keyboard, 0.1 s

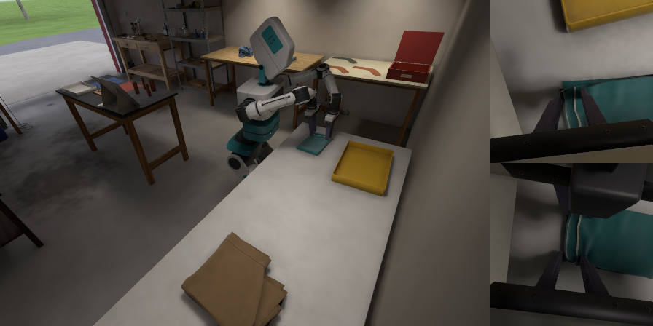R 419 835 1412, 14 99 -10, -58 0 -82, 40. L 506 839 1348, 0 100 0, -58 0 -81, 41. Base. Camera 872, -3 61 79, 100 5 0

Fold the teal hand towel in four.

-
